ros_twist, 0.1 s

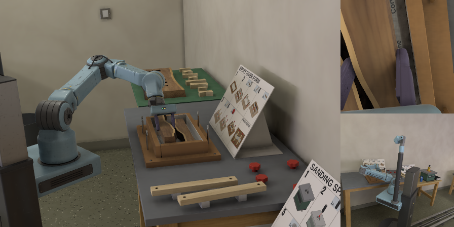R 396 -223 85, -31 -47 -83, -83 55 -1, 51. Base. Camera -710 -1527 693, 63 71 -31, 73 -68 -5

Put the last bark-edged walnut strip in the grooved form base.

twist: {linear: {x: 0.001, y: -0.001, z: -0.080}, angular: {x: 0.03, y: -0.01, z: 0.00}}
gripper: {position: 0.042}
cmd_vel: {linear: {x: 0.000, y: 0.000}, angular: {z: 0.00}}
